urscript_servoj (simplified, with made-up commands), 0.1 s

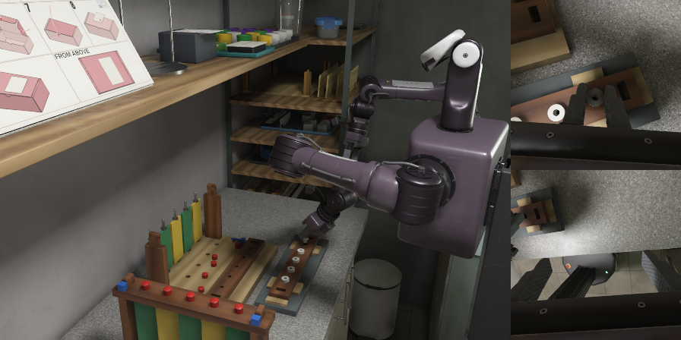R joints 143 74 -137 107 -78 27 116, 440 -345 232, 5 29 -95, 11 -95 -29, 110. L joints 96 -1 -116 102 -65 -37 2, 464 -74 79, 59 -11 -80, -18 -98 0, 21. Torso joints 839. Base. Camera -130 1121 828, 51 -78 -37, -84 -55 0
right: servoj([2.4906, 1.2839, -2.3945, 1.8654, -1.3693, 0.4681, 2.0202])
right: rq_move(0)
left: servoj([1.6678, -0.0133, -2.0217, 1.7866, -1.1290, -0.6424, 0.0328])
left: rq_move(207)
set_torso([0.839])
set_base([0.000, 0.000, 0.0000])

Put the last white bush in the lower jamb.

left: servoj([1.6603, -0.0160, -2.0285, 1.7815, -1.1219, -0.6490, 0.0302])
left: rq_move(255)
set_base([0.000, 0.000, 0.0002])
